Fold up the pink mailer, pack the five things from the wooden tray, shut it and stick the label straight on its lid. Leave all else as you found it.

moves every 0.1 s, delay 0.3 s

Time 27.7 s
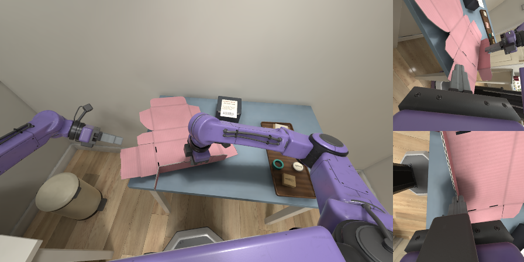C553 R497643321482598502473493596002e590601306 L427635344583555507549433444000e374582261 E492553

hold
hold
R500500500 L501501500
hold
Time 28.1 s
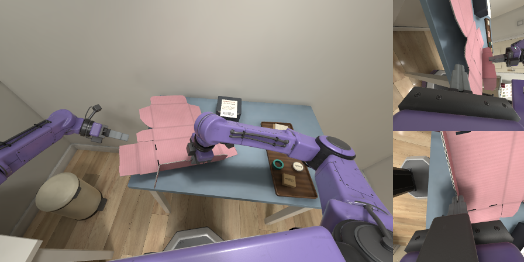C553 R498641321478597503474491596002e592601305 L428642348584554506549427452000e376585266 E492553

hold
L512505504500499499500
L525510508499497499500
L536512511
L539509511499498499535e510508513
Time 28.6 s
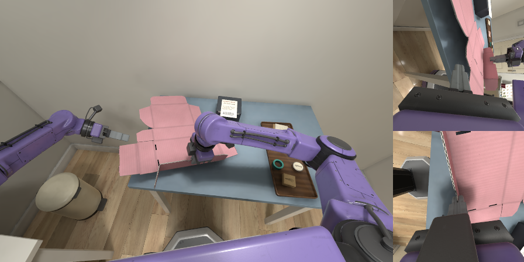C553 R498641321478597503474491596002e592601305 L428642348584554506550428452000e377585266 E492553

L535502510500499498500
L530495508501500496540
L531491507502501493530
L536491506503502490500
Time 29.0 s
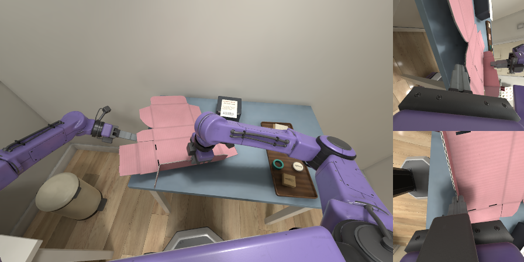C553 R498641321478597503474491596002e592601305 L439645351585553507550427454015e380587270 E492553

L539495508503502489500
L538499510504501489490
L530502508503501490500
L520503505503501492479
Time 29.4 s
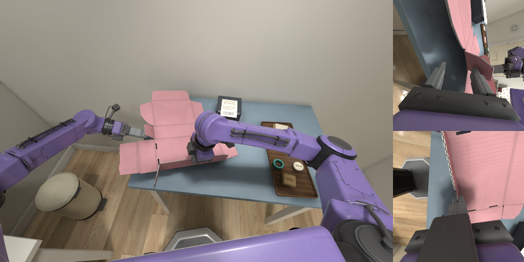C553 R498641321478597503474492596003e592601305 L449643353589546507543424452060e383589273 E492553

L509501503504501496500e505510501
L504499501506502499492
R499500499500499501500 L503497500508504502500
R498501499500501500500 L505495500511507503494
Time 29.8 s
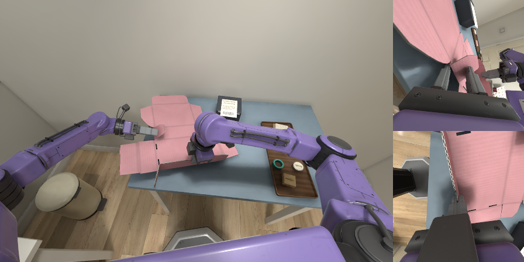C553 R498641321478598503475492596003e592600305 L458643356593536507535421449035e387593276 E492553

R498504499500503497500 L508498501513510503500
R497507500500505495500 L509502501515513502496
R496510500500506493500 L510508500516515501500
R495511500500507491500 L510512499517516501495
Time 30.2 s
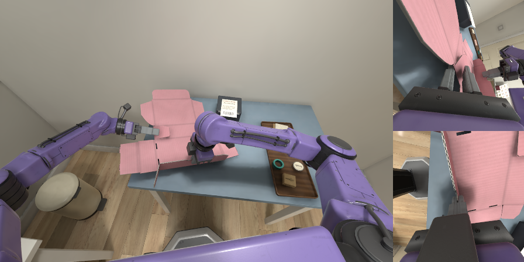C553 R498641321478598503476492597002e591600306 L459642356593537506533427440022e387593277 E492553

R494512501501508491500e479499509 L510515498522517501500
R495512501501508491500e478499509 L510516498527516502500
R495512502501508491500e480499508 L511517497533515502500
R496509502501507493500e484499506 L510515497531512502492
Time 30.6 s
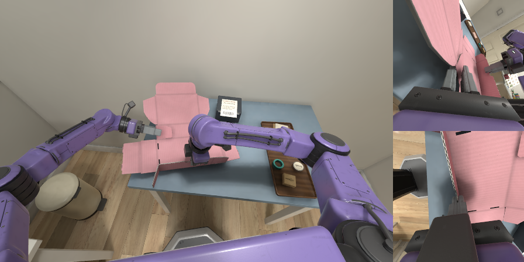C553 R497644320487599503483494598002e586599309 L462644356593537498523439424016e393596281 E492553

L508510497521508502497
L504506498511504502507
hold
hold
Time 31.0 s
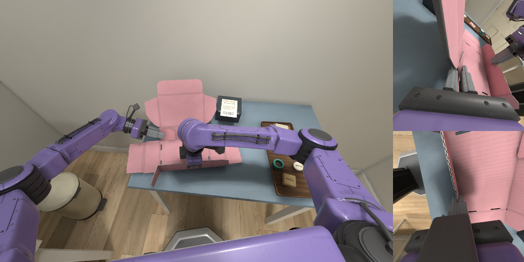C553 R496648320498600504491496600003e580599311 L464649356592540497511468406008e395599281 E492553

hold
R500500500500500500500 L500500500500500500500
hold
hold
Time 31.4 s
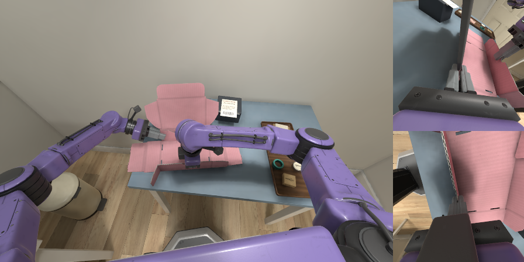C553 R496648320499600504492496600002e580599311 L465650356591541497509473404014e394599281 E492553

hold
hold
R499501502500502499500 L504503497512503501500
R498503503500503499500 L507505496522506502495
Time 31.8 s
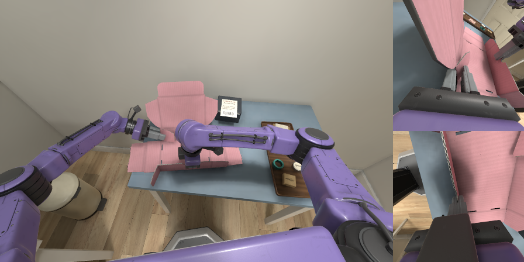C553 R496648320499600504492496600002e580599311 L465650356591541498509473404017e395599281 E492553

R498503503501503499500 L508505495524506502500
L507503495519504502492
R499503503501501499500 L505502496512502501500
hold
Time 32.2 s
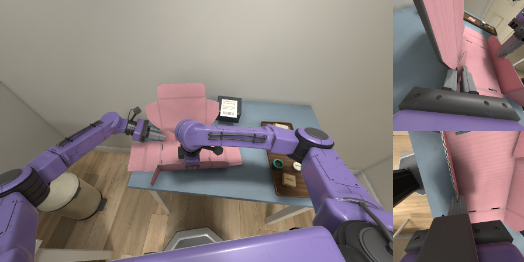C553 R495649320499600503495497600003e579598312 L465650356591542501506490401013e393599280 E492553

hold
L503501500501500500497
L503501500500500500504
hold
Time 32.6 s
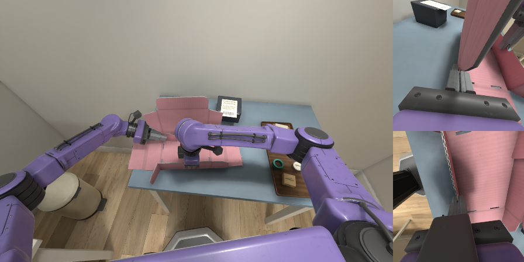C553 R495649321499600503496497600003e579598312 L466651355590543504504500400006e391600278 E492553

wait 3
R499503502501499499531 L502501500500500500490
R501503502 L501501499
R512503502501500497500 L500501499
R527500501502500494500e515494497
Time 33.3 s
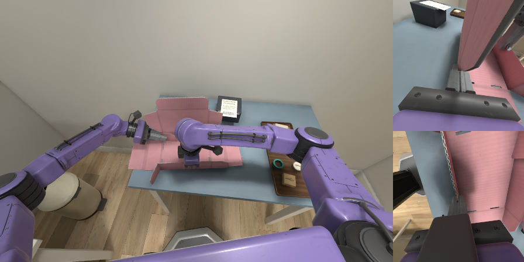C553 R495649321499600503496497600003e579598312 L466651355590543503503500400005e391600278 E492553

R544499500502501490500e525489495
R556499500502501487500e531486493
R563499500501501486500e534484491
R564499500501501485500e535484489
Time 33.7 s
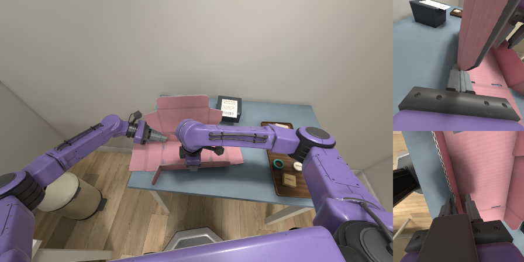C553 R500649321503600504496496600034e583597311 L466651355590543503504500400005e391599278 E492553

R557499500501501487500
R545499500501501489475
R529499500
hold
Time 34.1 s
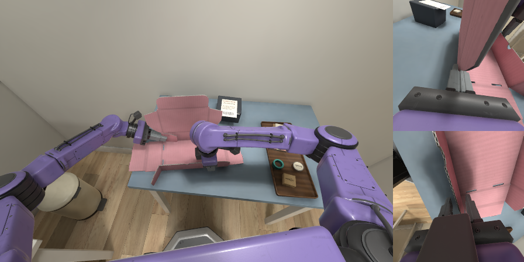C553 R519649321518598506496495600034e594592307 L466651354590543503503500400005e391599278 E492553

hold
R502500501500498499500
R500500505500488499500
R498499511500476498500e500509498
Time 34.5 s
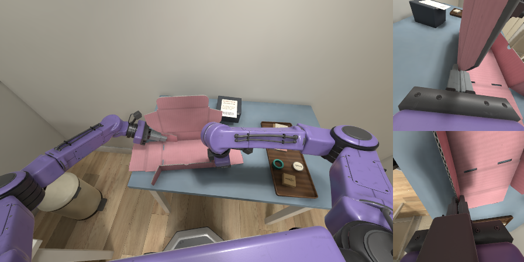C553 R529649321525597506497494600007e598590306 L466651354590543503503500400005e391600278 E492553

R495499517500462498500e499512497
R492499521500452497500e500517495
R488499522500445497500e500517494
R484499521501443497500e500519493
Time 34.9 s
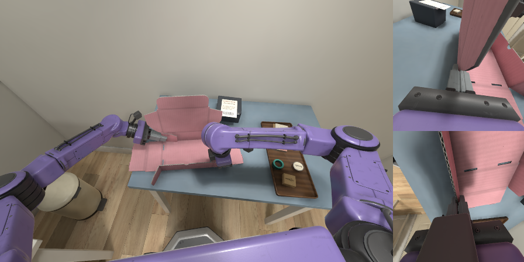C553 R529649323525596510481494598007e598592305 L466651355590543503503500400005e391600278 E492553

R481499518501441497500e501518492
R478499516501441497500e500516493
R476499512501441497500e500514493
R475499508501441497500e500512494
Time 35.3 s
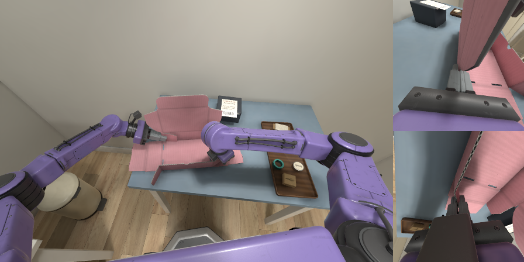C553 R525648330518596523429496571007e598597303 L466651355590543503504500400005e391599278 E492553

R474500503501441497500e501510494
R473500499501441497492e501508495
R474500494501441497500e502507495
R474500491501440497500e501506496
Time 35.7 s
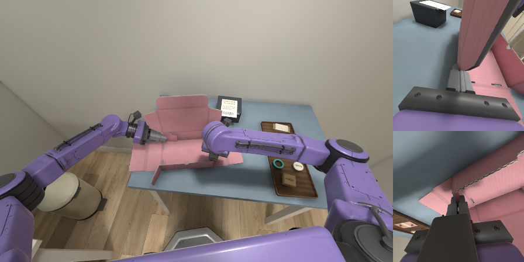C553 R517648334503595530401499513007e598601301 L466651355591542503504500400005e391600278 E492553

R476500487501441497500e500505497 L502500500500500501500
R478500484500442497500e500505498
R482500483500448498500
R486501484500456498500
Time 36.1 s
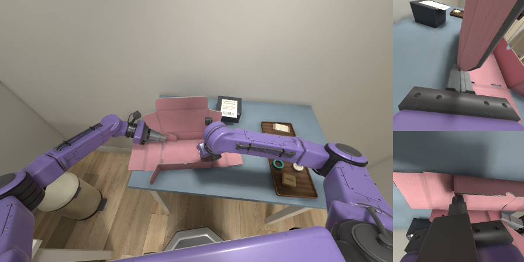C553 R509648332487595527414503449002e598603300 L465651355591542503503500400005e391600278 E492553

R491500489500471499500
R495500494500484500500
R497500497
hold
